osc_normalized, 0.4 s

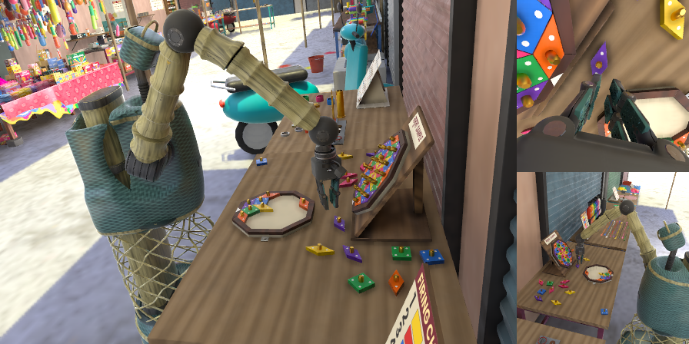R 692 -422 76, -1 0 -100, -98 -22 1, 18. Base. Camera 621 -1534 707, -11 91 -41, 99 5 -15

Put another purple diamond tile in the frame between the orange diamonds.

[0.131, -0.165, -0.082, 0.007, 0.007, -0.013, 0.68, 0.000, 0.000, 0.000]
